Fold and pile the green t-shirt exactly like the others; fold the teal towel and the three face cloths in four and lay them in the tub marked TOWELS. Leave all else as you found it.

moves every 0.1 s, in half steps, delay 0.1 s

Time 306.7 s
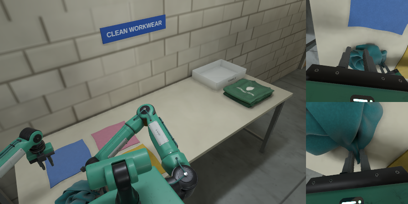C535 R415755405500600500524500597012e480671464 L350709415500600500585500553031e317665328

R503500500500500500497
hold
R503500498500500500497
hold
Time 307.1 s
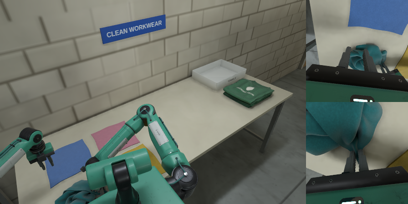C535 R415755406500600500524500597005e480671464 L350709415500600500585500553031e317665328

hold
hold
hold
R503500500500500500508
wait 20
R502500499500500500492
R502498499
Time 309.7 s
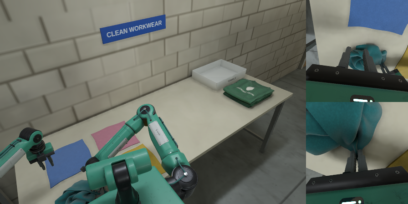C535 R415755406500600500524500597006e480671464 L350709415500600500585500553031e317665328

R499482498500500500497
R496464498e502476496
R493450501
R492442499
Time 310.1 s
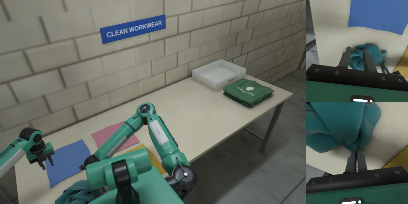C535 R414750405500600500524500597005e480669464 L350709415500600500585500553031e317665328

R492438499
R490432500
R490428500
R490424500e508462491
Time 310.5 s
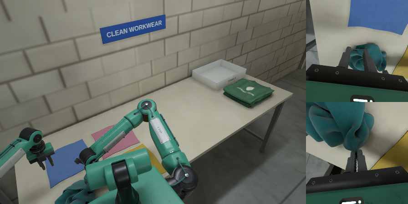C535 R411737405500600500524500597005e481662462 L350709415500600500585500553031e317665328

R492420499e506460488
R492416499e506462488
R493416501500498500500e510464490
R494414502e509464488
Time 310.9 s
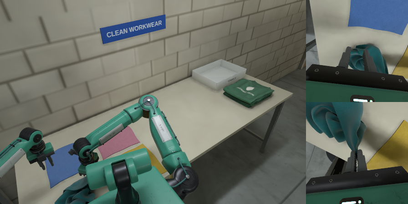C535 R409719405500600500524500597005e482654460 L350709415500600500585500553031e317665328

R497410500e510464487
R497410500e509464485
R498410501
R500412500
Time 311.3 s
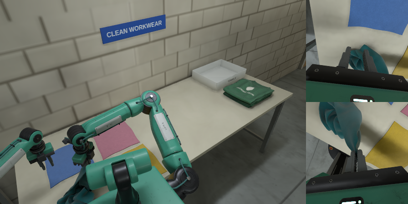C535 R407698406500600500524500597005e485643456 L350709415500600500585500553031e317665328

R500412500
R500414500e505466481
R500420500e505466481
R502422499e504472482
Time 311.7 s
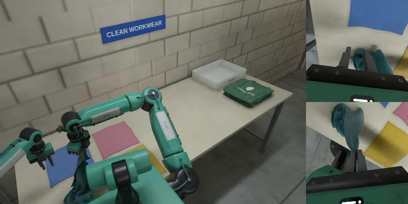C535 R407682406500600500524500597005e486638453 L350709415500600500585500553031e317665328

R503426500e501476484
R501430502e499478483
R501436502e499478483
R502442499e498480484
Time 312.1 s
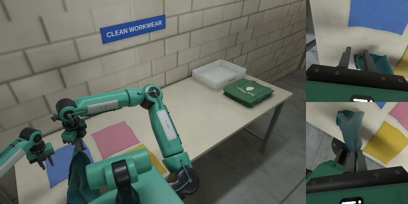C535 R406667406500600500524500597005e486631449 L350709415500600500585500553031e317665328

R502448499e496484485
R503456500e497488487
R503472500
hold
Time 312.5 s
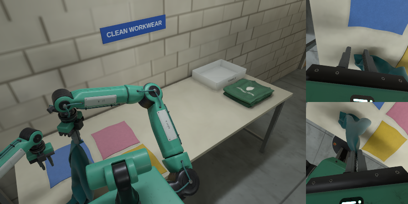C535 R406656406500600500524500597005e486627445 L349709415500600500585500553031e317665328

hold
hold
hold
hold
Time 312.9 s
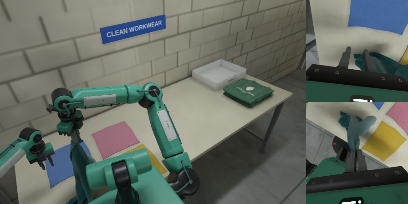C535 R406656406500600500524500597005e486627444 L350709415500600500585500553031e317665328

R504498499
hold
hold
hold
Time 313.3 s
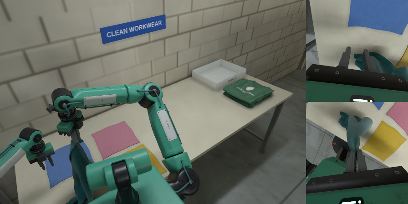C535 R406656406500600500524500597005e486627445 L350709415500600500585500553031e317665328

R504496499 L502496499
R504488499e500492503 L502488499e500492503
R504478499e500482503 L504478499e500480503
R504470499e500472503 L504468499e501470504
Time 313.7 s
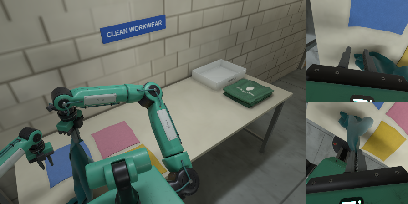C535 R406654406500600500524500597005e486626444 L349707415500600500585500553031e317665328

R504462499e498466501 L504462499e501464504
R503452500e497460500 L503452500e501460504
R502446499e496458498 L502446499e501456504
R503448498e497460500 L502448499e501456504
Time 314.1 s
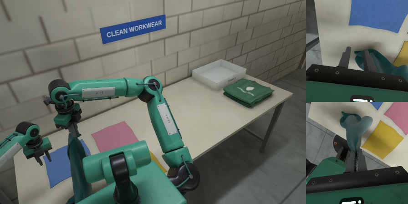C535 R406646406500600500524500597005e486618444 L350698415500600500585500553031e317657328

R503454498e498460501 L504454499e501458504
R504456499e498460501 L504454499e501460504
R504458499e500462503 L503458500e501460504
R504458499e500462503 L503458500e501460504
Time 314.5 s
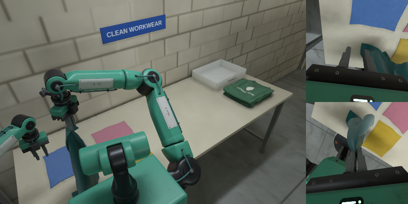C535 R406636406500600500524500597005e486609444 L349688415500600500585500553031e318647328

R503456500e498460501 L503456498e501460504
R503456500e498460501 L503456498e500460503
R503456498e498462501 L504456499e501460504
R503458498e498464501 L503458500e501460504
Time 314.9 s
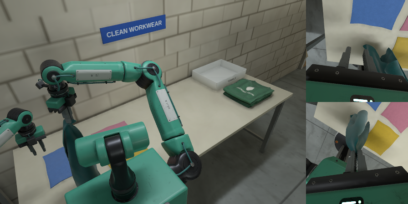C535 R406627406500600500524500597005e486600444 L349679415500600500585500553031e317638328

R504458499e498464501 L503458500e501462504
R504460499e500464503 L503460498e500464503
R504460499e498464504 L503460498e500462503
R504460499e498462504 L503460500e501460504
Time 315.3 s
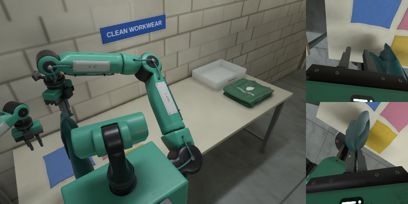C535 R406618406500600500524500597005e486591444 L349671415500600500585500553031e318630328

R504454499e498460501 L503454500e501458504
R504456499e498460501 L504456499e501460504
R503456498e498460501 L504456499e501460504
R504456499e498460501 L503456498e501460504
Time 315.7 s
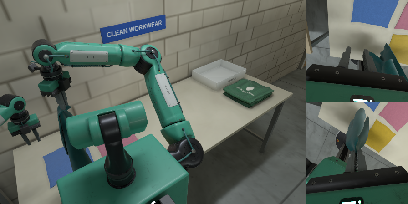C535 R406609406500600500524500597005e486582444 L350662415500600500585500553031e317621328

R504456499e498462501 L502456499e501460504
R504460499e498464504 L503460500e501462504
R503458500e497462502 L504456499e501460504
R503458500e497462502 L504458499e501460504
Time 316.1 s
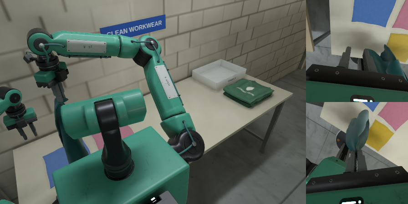C535 R406600406500600500524500597005e486573444 L349653415500600500585500553031e317612328

R504464499e498464504 L504464499e500462503
R505474496e499470506 L504474499e500470503
R504484499e500484503 L502482499e500482503
L502492499
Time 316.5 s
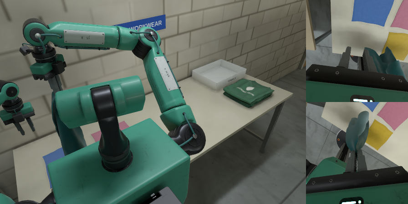C535 R406594406500600500524500597005e486565445 L350646415500600500585500553031e317604328

hold
hold
hold
hold
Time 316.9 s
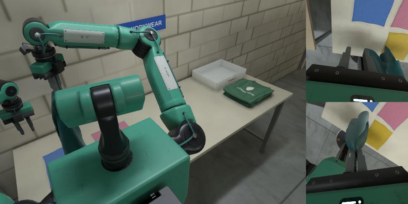C535 R406594406500600500524500597005e486564445 L349646415500600500585500553031e317603328

hold
hold
hold
hold
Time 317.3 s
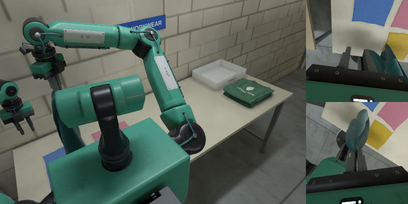C535 R406594406500600500524500597005e486564445 L349646415500600500585500553031e317603328

hold
hold
hold
hold
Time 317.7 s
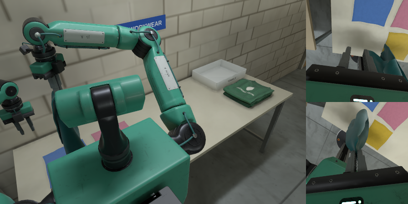C535 R406594406500600500524500597005e486564445 L349646415500600500585500553031e317603328

hold
hold
hold
hold
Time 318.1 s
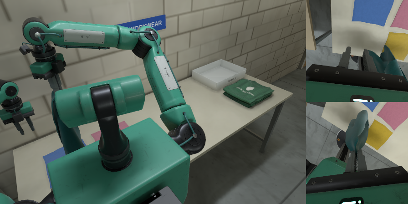C535 R406594406500600500524500597005e486564445 L349646415500600500585500553031e317603328

hold
hold
hold
hold
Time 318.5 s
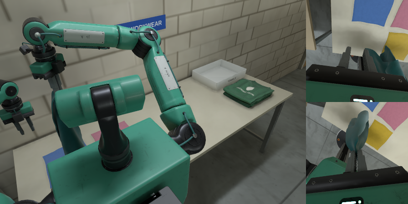C535 R406594406500600500524500597005e486564445 L349646415500600500585500553031e317603328

hold
hold
hold
hold
L504498495503506498520
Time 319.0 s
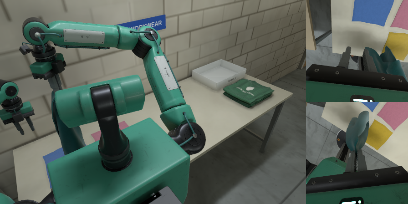C535 R406594406500600500524500597005e486564445 L349646415500600500585500553031e317603328

L503498490509512495500
L503498488511514494500
L505498486511516491500
L503498485511518491500
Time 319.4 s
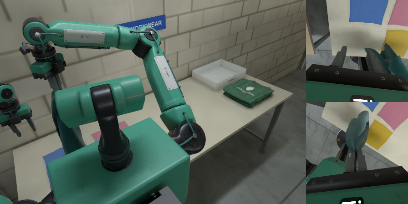C535 R406594406500600500524500597005e486564445 L349646413504600506589494545051e316605324

L503498485514520492500
L503498485514522492500
L503498485515522491500
L504498482514522489500
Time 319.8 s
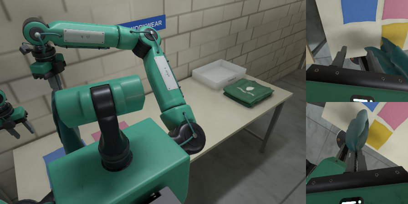C535 R406593406500600500524500597005e486564445 L349646409513598516595483528051e314610314

L505498481515524491500
L505498481517526489500
L507498479519526488500
L507496479520526490500
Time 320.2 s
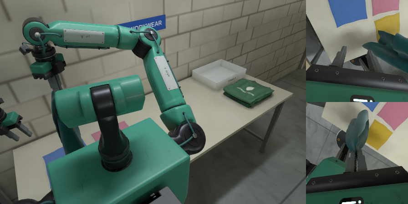C535 R406593406500600500524500597005e486564445 L349646406523595523596474510051e313614307

L510498480520526490500
L511498481523526490500
L514498482523528490500
L517496482524526492500e504516459
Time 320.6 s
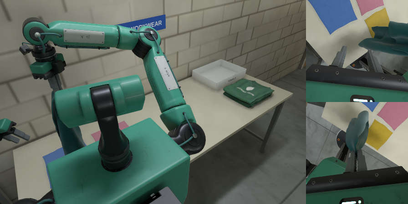C535 R406594406500600500524500597005e486564445 L351646402535588532593467486051e313619297

L518498484525526493500e505512461
L522498486527524492500
L523498487527524492500
L524498489526522495500
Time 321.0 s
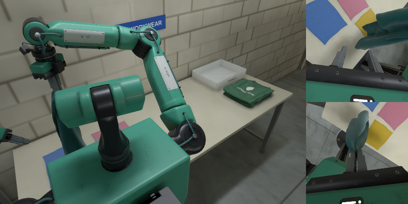C535 R406593406500600500524500597005e486564445 L355646398549577541585467459051e314623286

L526500488528522496500
L527498489529520495500
L528498491526518495500
L527498489526518495500
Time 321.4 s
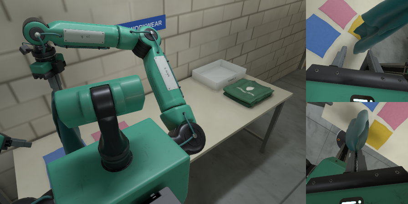C535 R406593406500600500524500597005e486564445 L359646396557568547578474443051e315625280

L528498491525518496500
L527498492525516496500
L525498493525516496500
L524498492523514497500
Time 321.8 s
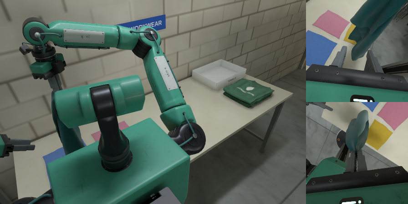C535 R406593406500600500524500597005e486564445 L364646394565557550569484429051e317628276

L524498492522514498500
L522498493519514498500
L519498492518512497500
L518498494518510497500
